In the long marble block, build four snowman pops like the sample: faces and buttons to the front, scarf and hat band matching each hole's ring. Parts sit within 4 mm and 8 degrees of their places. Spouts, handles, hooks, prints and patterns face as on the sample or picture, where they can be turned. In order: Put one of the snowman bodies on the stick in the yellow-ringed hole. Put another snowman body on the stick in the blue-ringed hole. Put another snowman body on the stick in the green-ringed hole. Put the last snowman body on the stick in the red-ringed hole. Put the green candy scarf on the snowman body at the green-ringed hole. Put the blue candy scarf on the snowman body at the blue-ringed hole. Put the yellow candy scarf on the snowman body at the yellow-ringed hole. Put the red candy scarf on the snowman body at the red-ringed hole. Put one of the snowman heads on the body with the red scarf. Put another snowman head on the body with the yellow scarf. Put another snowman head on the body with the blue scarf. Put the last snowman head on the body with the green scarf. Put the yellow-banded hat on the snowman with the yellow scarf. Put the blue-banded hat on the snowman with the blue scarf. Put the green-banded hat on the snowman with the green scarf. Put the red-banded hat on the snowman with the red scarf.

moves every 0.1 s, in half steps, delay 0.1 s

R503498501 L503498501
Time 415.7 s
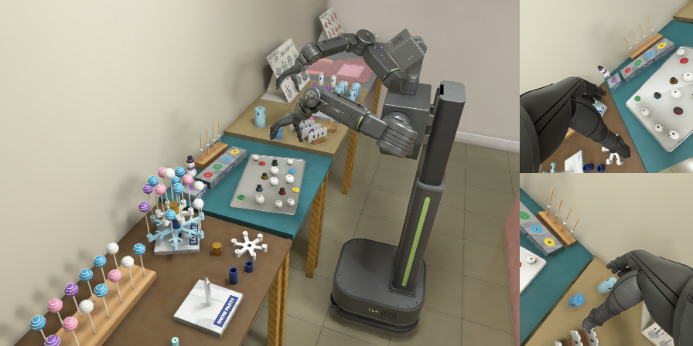C533 R538690717500600500406500535081t513490603i518589604m503590605r489590602l476588586e626646748 L528682585500600501594501465081t513510603i518411604m503410605r489410602l476412586e604650526

R503496501 L503496501
R503488501e497490499 L503488501e498488501
R503476501e498478501 L504476500e498476501
R503462501e498464501 L504464500e498462501
R503452501e500454500 L504452500e498452501
R503442501e499448498 L503440501e497444504
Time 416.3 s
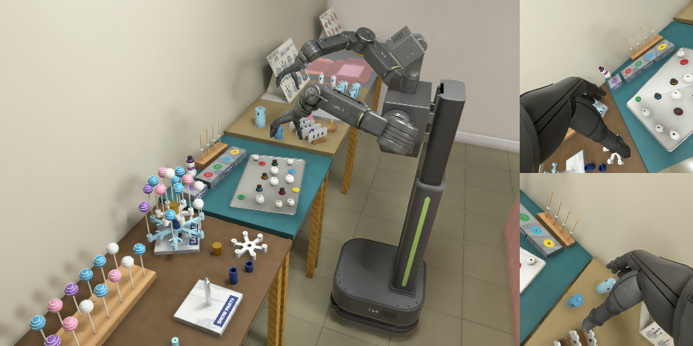C533 R538686717500600500406500535081t513490603i518589604m503590605r489590602l476588586e626641748 L528678585500600501594500465081t513510603i518411604m503410605r489410602l476412586e604645526

R503438501e499446498 L503436501e497442504
R503438501e499446498 L503438501e497442504
R503442501e499446498 L503442501e498444501
R503444501e499446498 L503444501e498446501
R503446501e500448500 L503444501e498446501
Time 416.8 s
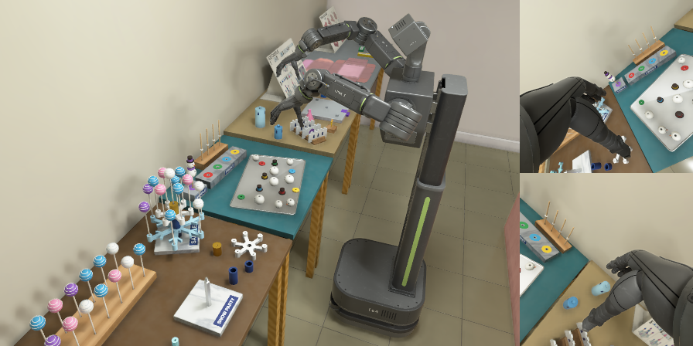C533 R538673717500600500406500535081t513490603i518589604m503590605r489590602l476588586e626629747 L528665585500600501594500465081t513510603i518411604m503410605r489410602l476412586e604633526

R504448500e498450501 L503448501e498448501
R504448500e498450501 L503448501e498446501
R503446501e498448501 L505446502e498446501
R503446501e497446499 L504444500e498444501
R503442501e499444498 L504442500e498444501
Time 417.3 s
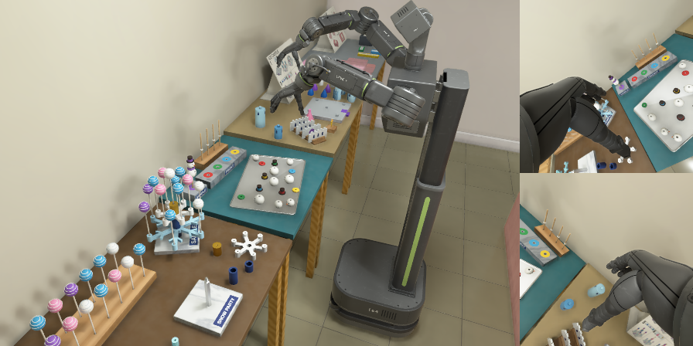C533 R538661717500600500406500535081t513490603i518589604m503590605r489590602l476588586e626617747 L528653585500600501594500465081t513510603i518411604m503410605r489410602l476412586e604621526

R503444501e499446498 L503444501e498444501
R503446501e500448500 L503446501e498446501
R504448503e498450501 L503446501e498446501
R504448503e498448501 L503446501e498446501
R503446501e498448501 L504444503e498444501
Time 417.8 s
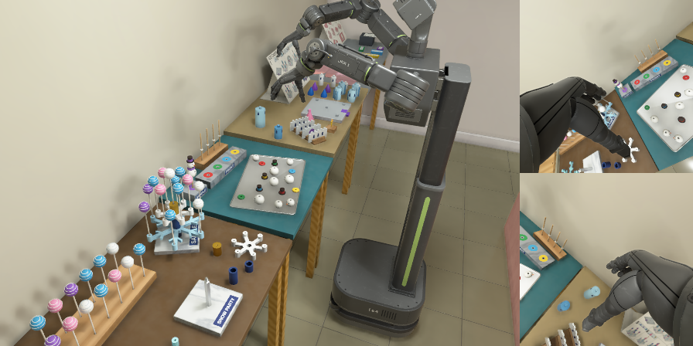C533 R538650717500600500406500535081t513490603i518589604m503590605r489590602l476588586e626606747 L528642585500600501594500465081t513510603i518411604m503410605r489410602l476412586e604610526

R504446500e497446499 L505446502e498444501
R504450500e497448499 L504450500e498446501
R503458501e498452501 L504458500e497452499
R503470501e498466501 L503472501e497466499
L503484501
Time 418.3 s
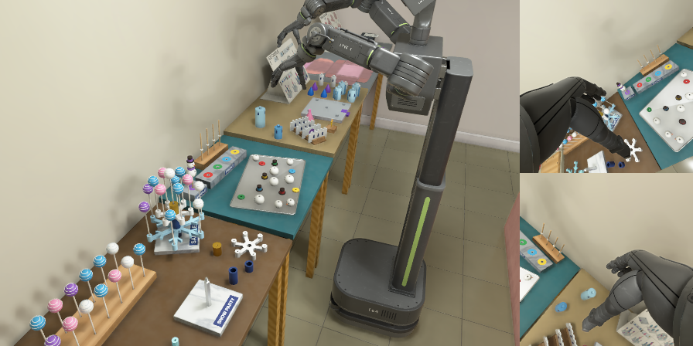C533 R538639717500600500406500535081t513490603i518589604m503590605r489590602l476588586e626595748 L528631585500600501594501465081t513510603i518411604m503410605r489410602l476412586e604599526

hold
hold
hold
hold
B502502503
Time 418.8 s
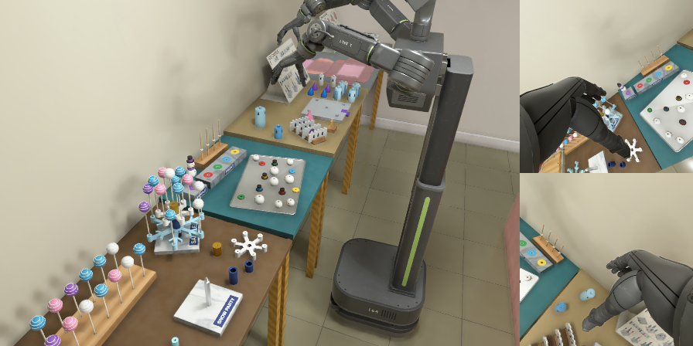C533 R538638717500600500406500535081t513490603i518589604m503590605r489590602l476588586e626594748 L528630585500600501594500465081t513510603i518411604m503410605r489410602l476412586e604598526

B508508513
L502500499 B516518526
B524527539
B531535550
B536541559
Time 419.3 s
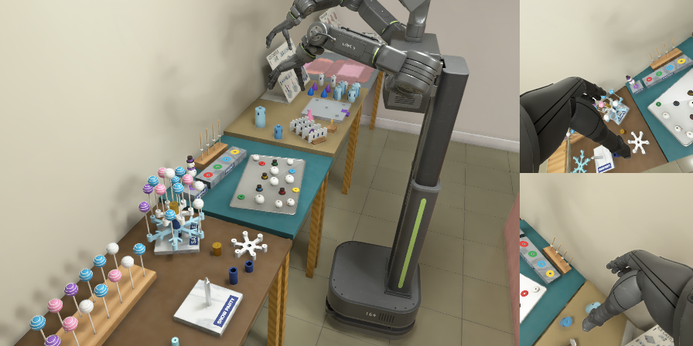C533 R517638696500600500403500524081t513490603i518589604m503590605r489590602l476588586e600594735 L522630564500600501597501476081t513510603i518411604m503410605r489410602l476412586e604599513

B539546566
B540548569
B540548569
B539547567
B537543562
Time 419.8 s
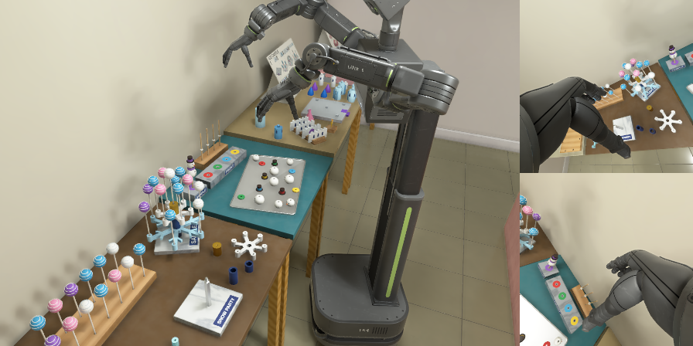C533 R478638638500600500400500499081t513490603i518589604m503590605r489590602l476588586e549594699 L516630512500600501600500501081t513510603i518411604m503410605r489410602l476412586e609599484

B532537554
B526530544
B519522532
B511512519
R508496514
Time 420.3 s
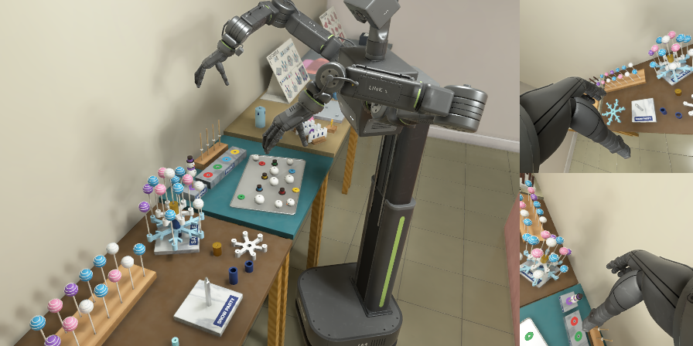C533 R462638599500600501401500484081t513490603i518589604m503590605r489590602l476588586e524594672 L519631480499600501599500516081t513510603i518411604m503410605r489410602l476412586e616598468

hold
hold
hold
hold
hold
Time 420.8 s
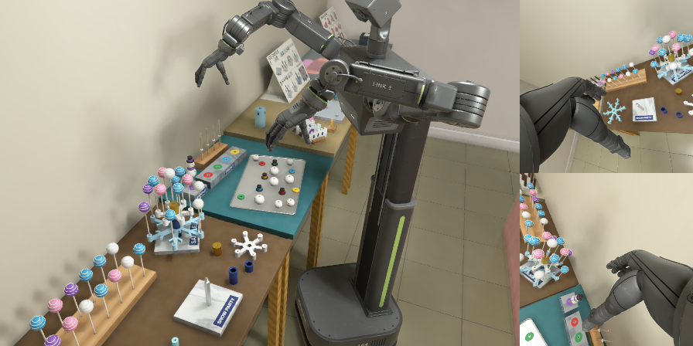C533 R463638602500600500401500484081t513490603i518589604m503590605r489590602l476588586e523594671 L520630482499600501599501516081t513510603i518411604m503410605r489410602l476412586e615598468

hold
hold
hold
hold
hold
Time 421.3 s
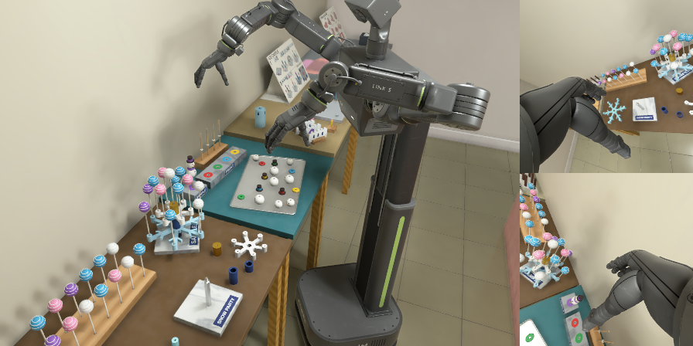C533 R463638601500600500401500484081t513490603i518589604m503590605r489590602l476588586e523594672 L520630482499600501599501516081t513510603i518411604m503410605r489410602l476412586e616598468

hold
hold
hold
Ri501500500r500487501l500496502
Ri502500500m501500500r500463494l502476506
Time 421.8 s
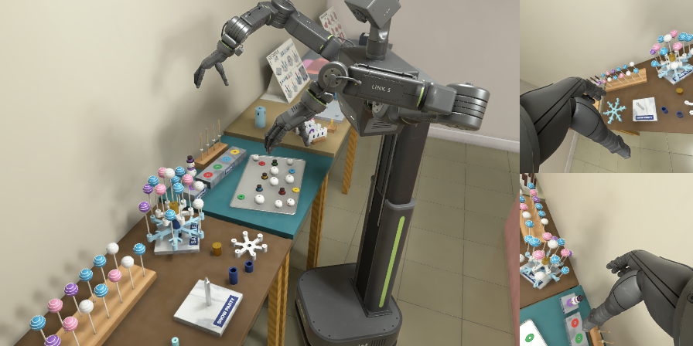C533 R463638601500600500401500484081t513490603i518589604m503590605r489586603l476587586e523594671 L520630482499600501599500516081t513510603i518411604m503410605r489410602l476412586e616598468

Rm502500500r502448471l505452493
Rr502461456l506452469
Rr502485465l504473460
Rr501497485
Rr500500497l500500492
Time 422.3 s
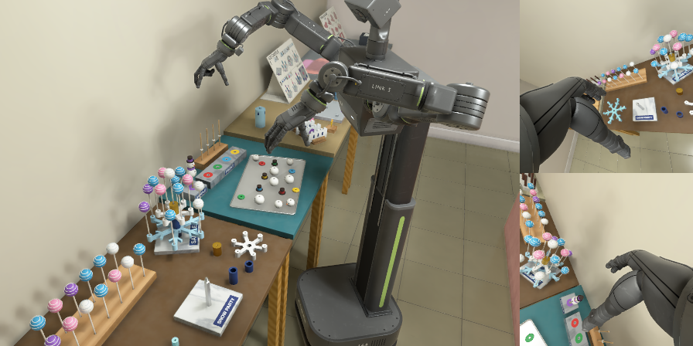C533 R463638601500600500401500484081t513489603i520589604m505590605r492534560l482532553e523594671 L519630482499600501599500516081t513510603i518411604m503410605r489410602l476412586e616598468

R505498504t500501500i500496501m500498500r500500496l500501497
R520502512500490500500t500507501i500490501m500493500
R541506521500478500500t500512501i500486501m500488500
R567522534500460500500t500515501i500488500m500488500
R584540545500442500500i500496500m500489500
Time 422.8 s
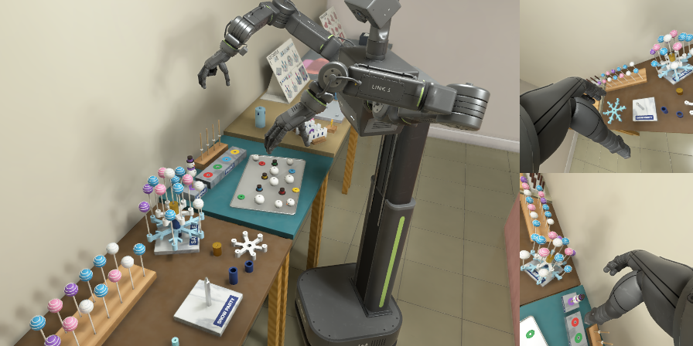C533 R468640603500600501404500473063t513501605i520574606m505578605r492534556l482533550e526596678 L519630481499600501599500516081t513510603i518411604m503410605r489410602l476412586e616598468

R592558547499426498500t500505500i500497500m500495500e545560598
R591568545499418498500t500503500m500499500e549564592
R585574542499412498500t500510500i500494500m500497500r500500498l500500499
R579576539499410498500t500501500i500501500m500499500r500499500l501500500
R574578534499410498500t500498500i500501500m500499500r500500501
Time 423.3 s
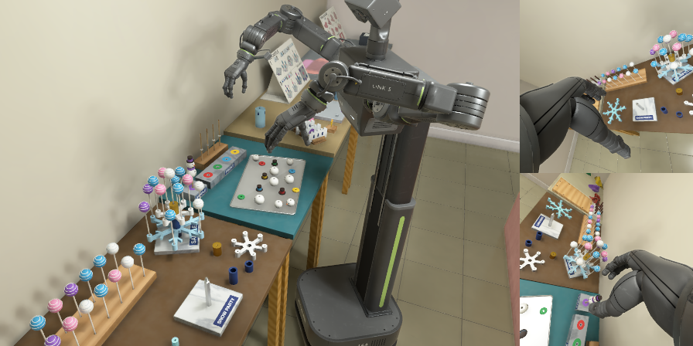C533 R487654613500600501436500423047t513511605i520570606m505572605r492534555l482533550e536610697 L520630482499600501599500516081t513510603i518411604m503410605r489410602l476412586e615598468

R571578534499410498500r500500501
R569578533499410498500
R566578532499408498500
R565582530499408498500e506534510
R565584530499408498500
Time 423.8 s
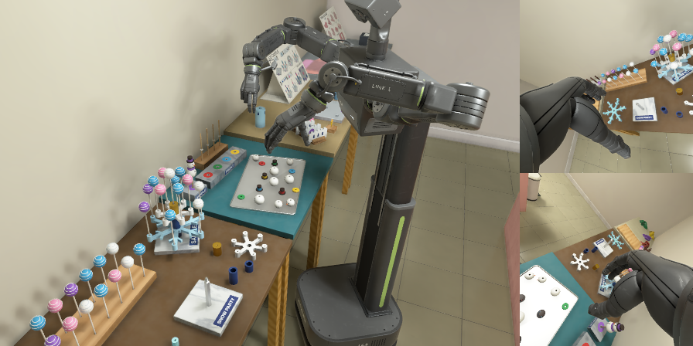C533 R501671620500600501498501400052t513507605i520572606m505572605r492534556l483533550e541622704 L520630482499600501599500516081t513510603i518411604m503410605r489410602l476412586e615598468

R565586530499410498500
R565590530499412498500
R565594530499414498500
R565600530500416500500
R565610530500424500500e477532483
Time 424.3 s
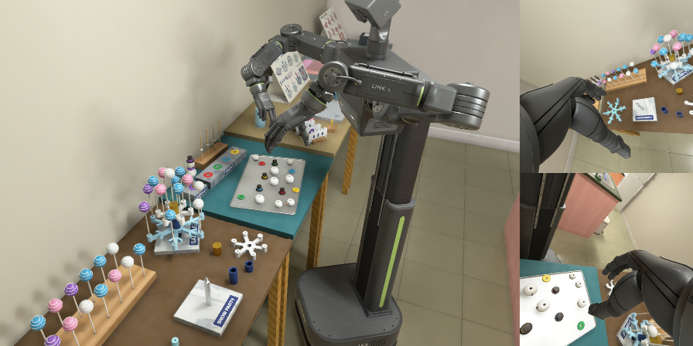C533 R514691626500600500560500420052t513507605i520572606m505572605r492534556l483533550e538629702 L520630482499600501599500516081t513510603i518411604m503410605r489410602l476412586e615598468

R568618531500436500500e479532482
R568628531500458500500
R566634532500478500500
R560638531
R554642527
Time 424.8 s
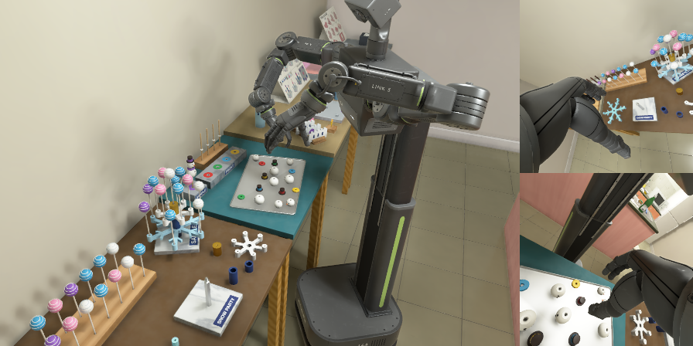C533 R528719633501600500581499441052t513507605i520572606m505572605r492534556l483533550e536638700 L520630482499600501599500516081t513510603i518411604m503410605r489410602l476412586e615598468

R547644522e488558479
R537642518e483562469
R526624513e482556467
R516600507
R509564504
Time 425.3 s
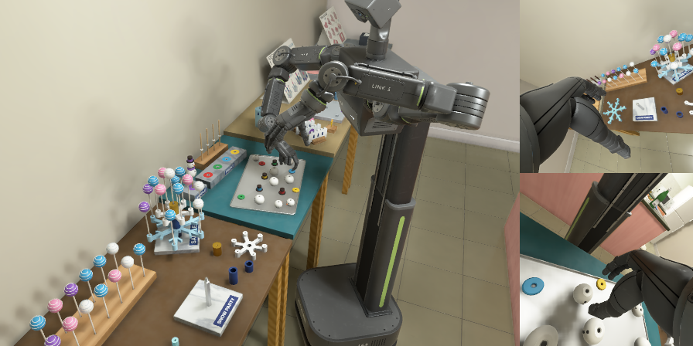C533 R535748636501600500581499441052t513507605i520572606m505572605r492534556l483533550e533651694 L519630482499600501599500516081t513510603i518411604m503410605r489410602l476412586e615598468

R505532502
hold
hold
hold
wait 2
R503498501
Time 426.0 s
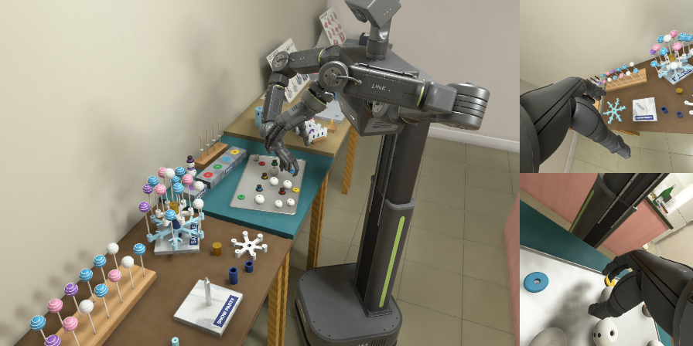C533 R536752636500600500581500441052t513507605i520572606m505572605r492534556l483533550e533654693 L520630482499600501599500516081t513510603i518411604m503410605r489410602l476412586e615598468

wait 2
R495486478
R488478454
R486488442
R487506448
R493514467
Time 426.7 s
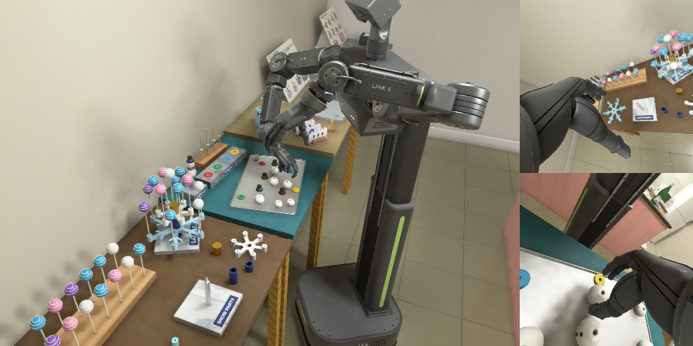C533 R533751628500600500581500441052t513507605i520572606m505572605r492534556l483533550e529655688 L520630482499600501599500516081t513510603i518411604m503410605r489410602l476412586e615598468

hold
R501502497
hold
hold
hold
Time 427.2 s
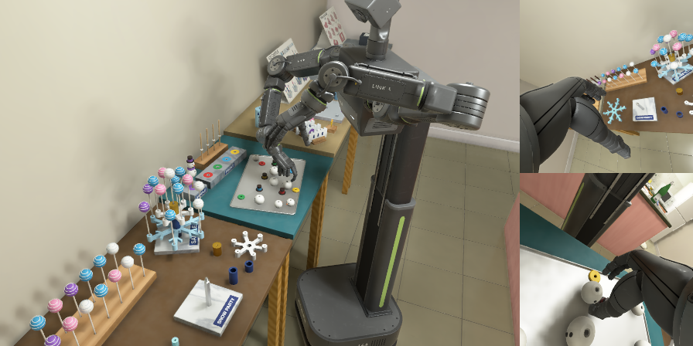C533 R533752626500600500581500441052t513507605i520572606m505572605r492534556l483533550e528656687 L520630482499600501599500516081t513510603i518411604m503410605r489410602l476412586e615598468

R503514498i500501500
R507526496t500510499i500496499m500495499r500500499l500500499
R509536495t500501500i500499500m500498500l499500500
R507538496t500507500i500496500m500495500
R503534498t500497500i500499500m500501500e497518481
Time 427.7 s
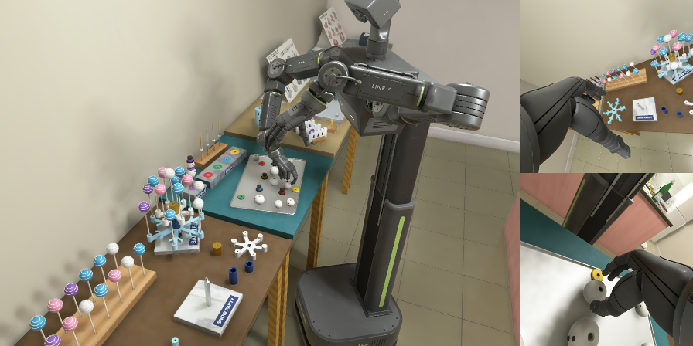C533 R534757625501600500581500441045t513512605i520569605m505568605r492534555l482533550e528660684 L520630482499600501599500516081t513510603i518411604m503410605r489410602l476412586e615598468

R503526501m500501500l501500500
Ri500501500r500500501
hold
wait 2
R501500502t500505500i500495500m500495500
Ri500491500m500490500
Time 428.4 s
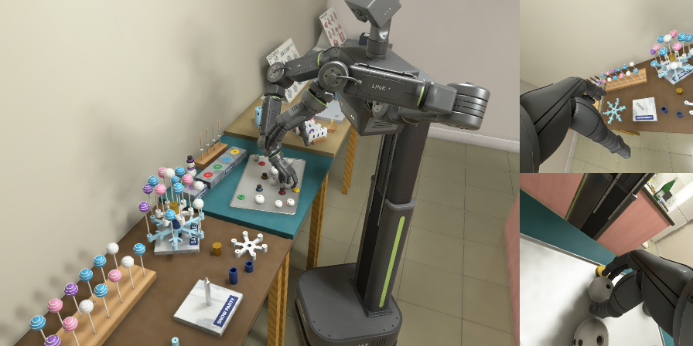C533 R534761625500600500581500441047t513510604i520569605m505569605r492534556l482533550e528662683 L520630482499600501599500516081t513510603i518411604m503410605r489410602l476412586e615598468

Rt500505500i500495500m500495500
Rt500504500i500495500m500495500
Ri500498500m500498500r500500499
Rt501511498i500495499m500495498r500500498l500500498
Rt501519496i499492498m500492497r500500497
Rt501519496i499492498m500491497l500500498
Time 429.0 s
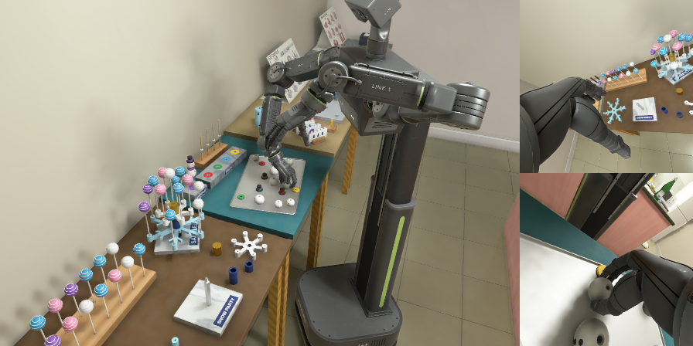C533 R534761625500600500581500441034t513515604i520561605m505562605r492534554l482533549e528662683 L520630482499600501599500516081t513510603i518411604m503410605r489410602l476412586e615598468

R501486502501502502500t501520496i499490498m500490498r500500498l500500498
R501462502501506502500m500490497r500500498
R495434516500518500500m500490497r500500498l501500498
R488412541500536500500r500500498
R476404568500554500500
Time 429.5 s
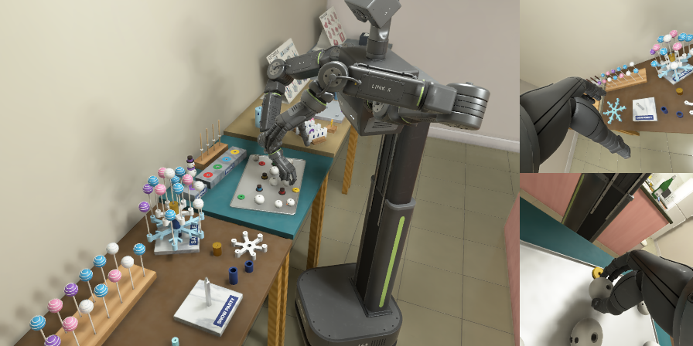C533 R533753626500600500577500436031t513517604i520560605m505561605r492533551l483533546e530655690 L519630482499600501599500516081t513510603i518411604m503410605r489410602l476412586e615598468

R466406587500566500500r500500498l500500498
R460416597499574498500
R455424600499580498500
R451432601500584500500
R448438600500584500500t502519495r500501499l500501499
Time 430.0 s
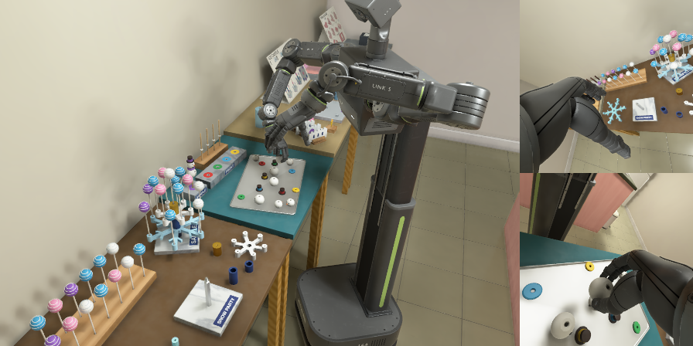C533 R525735645500600500536500407031t513517604i520560605m506561605r492533549l482533544e551641710 L520630482499600501599500516081t513510603i518411604m503410605r489410602l476412586e615598468

R448444600500586500500
R447448598500586500500
R445452595500586500500
R442454594501586502500i499490498r499501499l500501500
R439456591501586502500e555484508
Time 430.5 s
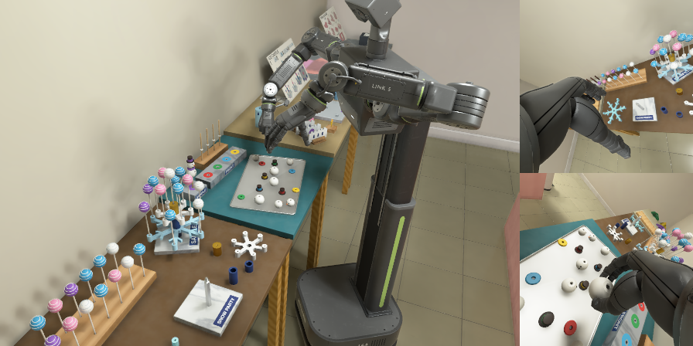C533 R513723666501600500472500404031t513517604i520560605m506561605r492534548l482534543e569633716 L520630482499600501599500516081t513510603i518411604m503410605r489410602l476412586e615598468

R435458589501586502500e544490505
R429460587500586500500e530494504
R426462585500586500500
R420464583501586502500
R412466581501584502500
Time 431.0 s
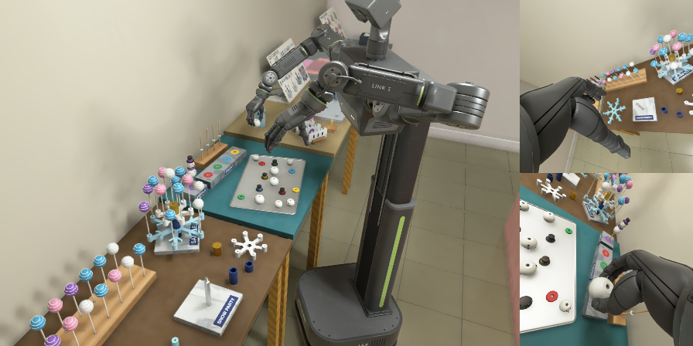C533 R497715685501600500419501441031t513517604i520560605m506561605r491535547l482535543e575632717 L520630482499600501599500516081t513510603i518411604m503410605r489410602l476412586e615598468

R402470575501582502500
R393474566501582502500
R382478556503578501500
R373484543503574501500
R378488527504564503500
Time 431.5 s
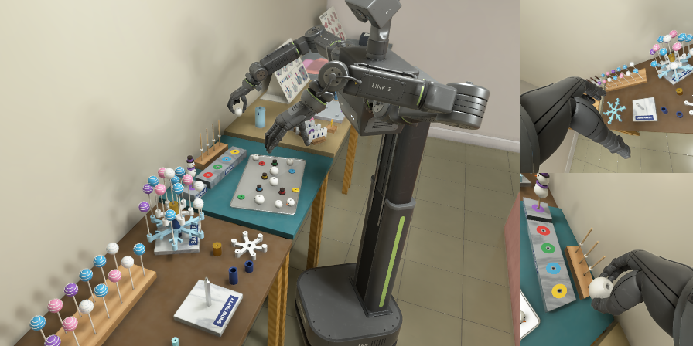C533 R475709700501600499400501497031t513517604i520560605m506561605r491535547l482535543e562634714 L520630482499600501599501516081t513510603i518411604m503410605r489410602l476412586e615598468

R396494510504550503500
R428498499504534503500e427510467
R460500495
hold
hold
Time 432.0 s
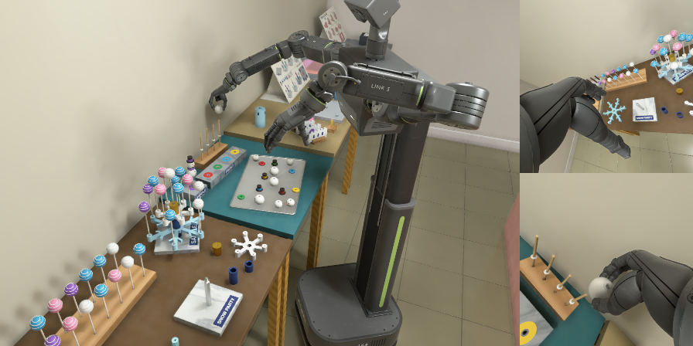C533 R457708702501600499404501527031t513517604i520560605m506561605r491535547l482535543e548636709 L519630482499600501599500516081t513510603i518411604m503410605r489410602l476412586e615598468

hold
hold
hold
hold
hold
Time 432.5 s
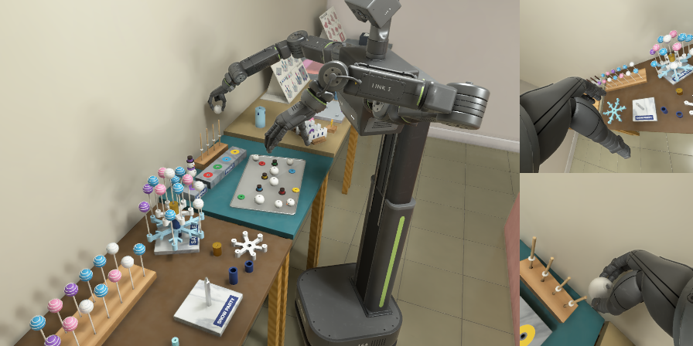C533 R456708702500600500404500527031t513517604i520560605m506561605r491535547l482535543e548636708 L519630482499600501599500516081t513510603i518411604m503410605r489410602l476412586e615598468

hold
hold
hold
R504498500
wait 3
R504516500
R505534502
R505542502
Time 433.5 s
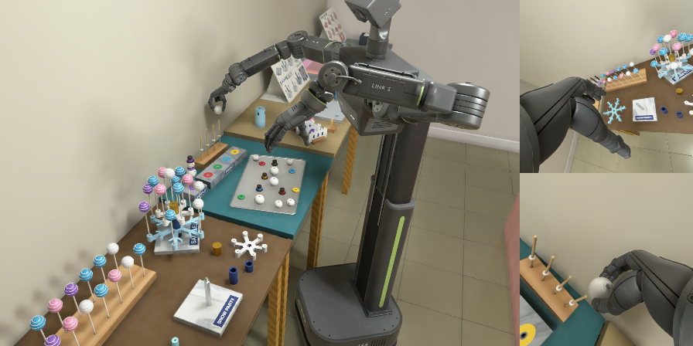C533 R457711702500600500404500527031t513517604i520560605m506561605r491535547l482535543e548637708 L520630482499600501599500516081t513510603i518411604m503410605r489410602l476412586e615598468

R503538501
R503526501
R503518501
R502514499
R502514499t503519495r500501499
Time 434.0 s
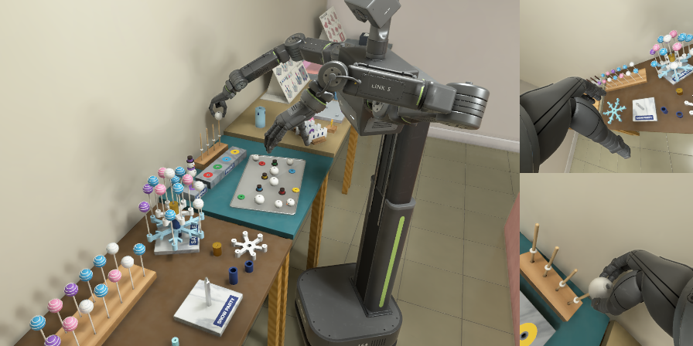C533 R457717702500600500404500527031t513517604i520560605m506561605r491535547l482535543e546639707 L519630482499600501599500516081t513510603i518411604m503410605r489410602l476412586e615598468

R502522499
R503532501
R501552502
R500570504
R500580504
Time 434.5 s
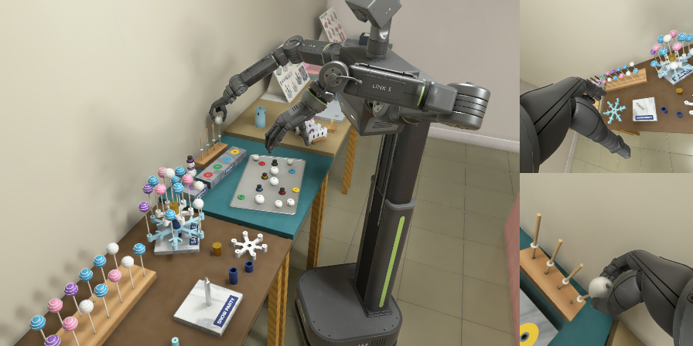C533 R457725702500600500404500527031t514517604i520560605m506560605r491536547l482535543e543643705 L520630482499600501599501516081t513510603i518411604m503410605r489410602l476412586e615598468

R500580504
R502568503
R504550503
R504530503t500518496
hold
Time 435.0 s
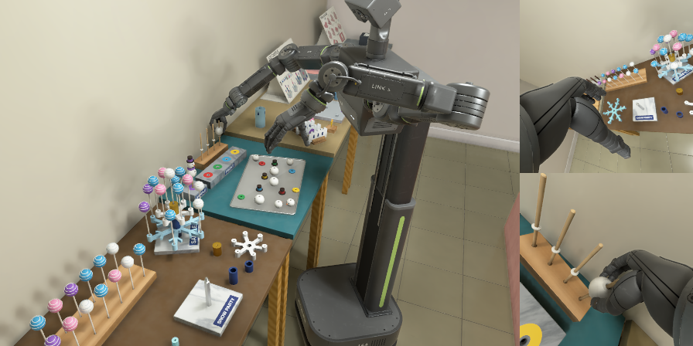C533 R457738703500600500404500527031t514517604i520560605m506560605r491536547l482535543e540649700 L519630482499600501599500516081t513510603i518411604m503410605r489410602l476412586e615598468

hold
hold
hold
R503478501e501480506
R503454501
R503430501
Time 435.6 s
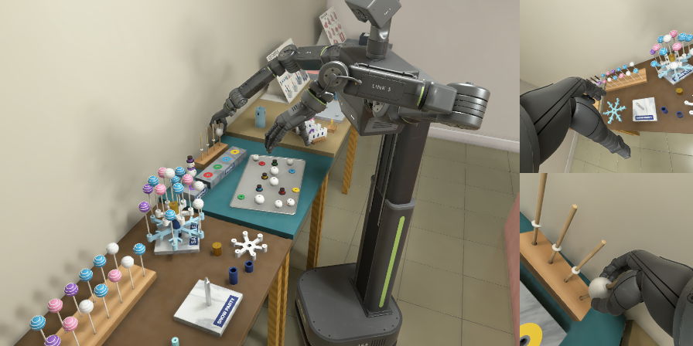C533 R457737703500600500404500527031t513516604i520560605m506560605r491536547l482535543e540647701 L519630482499600501599500516081t513510603i518411604m503410605r489410602l476412586e615598468

R507424496500502500500
R521440488499514498500
R536462478499530498500
R552480466499552498500
R561482457500570500500
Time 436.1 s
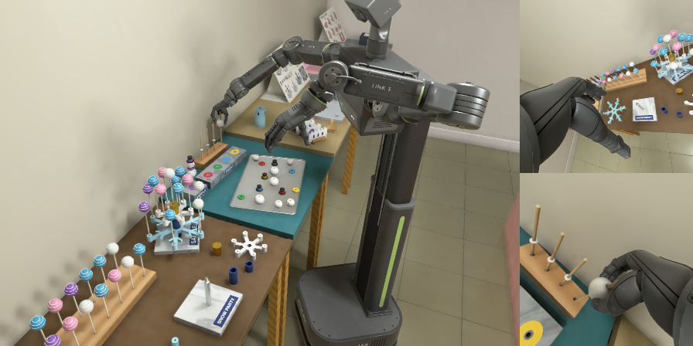C533 R460724701501600500407501538031t513516604i520560605m506560605r491536547l482535543e546641707 L520630482499600501599500516081t513510603i518411604m503410605r489410602l476412586e615598468

R565482448501582502500
R563484445501586502500
R555494447501574502500
R546504454502556499500
R529506470502532499500
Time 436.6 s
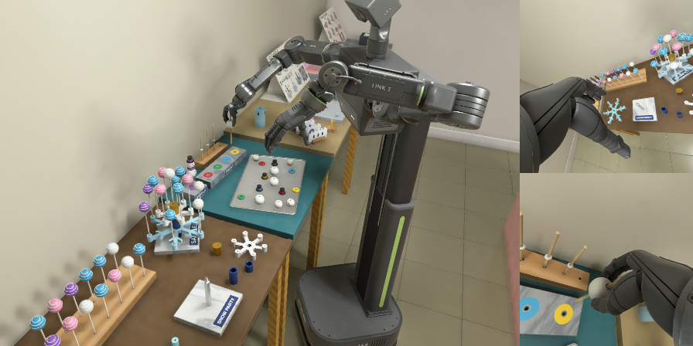C533 R473722690499600500442500582031t513516604i520560605m506560605r491536547l482535543e545643706 L520630482499600501599500516081t513510603i518411604m503410605r489410602l476412586e615598468

Re486500492
R507502496
R504500500499502498500
hold
hold
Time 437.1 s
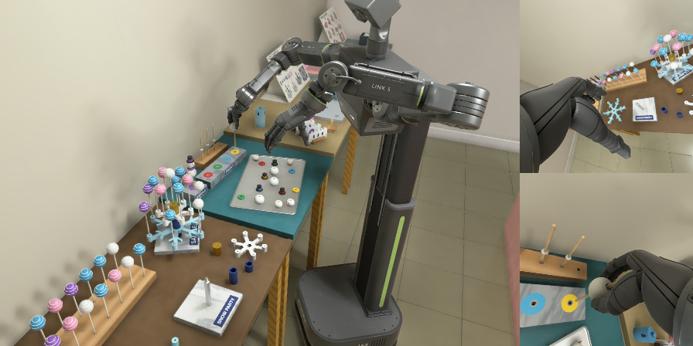C533 R476723688500600500451500587031t513516604i520560605m506560605r491536547l482535543e543643705 L520630482499600501599500516081t513510603i518411604m503410605r489410602l476412586e615598468

hold
hold
hold
R498512497
R496524493500498500500
R497530495
